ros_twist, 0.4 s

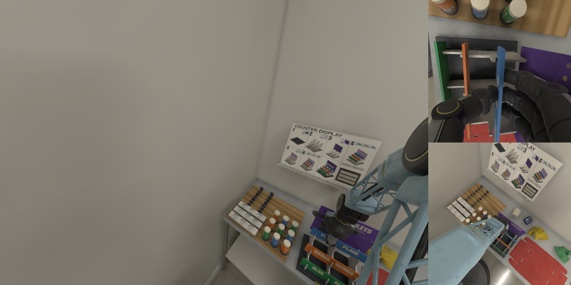R 546 -295 189, 17 -10 -98, 85 -48 19, 0, tips 0 -12 175, 30 10 178, 0 10 178, -30 10 178. Base. Camera 30 217 954, 88 14 -46, 16 -99 0

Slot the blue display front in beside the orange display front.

twist: {linear: {x: 0.000, y: 0.000, z: -0.025}, angular: {x: 0.00, y: 0.00, z: 0.00}}
gripper: {position: 0.000}
thumb: {thumb_x: 0.000, thumb_y: 0.000, thumb_z: 0.000}
index: {index_x: 0.000, index_y: 0.000, index_z: 0.000}
middle: {middle_x: 0.000, middle_y: 0.000, middle_z: 0.000}
ring: {ring_x: 0.000, ring_y: 0.000, ring_z: 0.000}
cmd_vel: {linear: {x: 0.000, y: 0.000}, angular: {z: 0.000}}
